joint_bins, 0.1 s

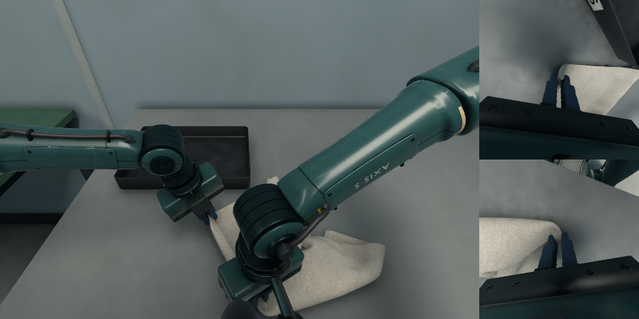R joints 110 13 -117 129 -87 60 80, 264 -29 832, -1 0 -100, -51 86 1, 10. L joints 92 37 -102 113 82 -64 -71, 424 66 833, 13 -24 -96, 49 -83 27, 8. Torso joints 314. Base. Head 0 40. Camera 114 0 1252, 77 0 -64, 0 -100 0

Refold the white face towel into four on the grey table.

128 128 128 128 128 128 128 102 128 129 128 129 128 129 128 112 128 128 128 128 128 128
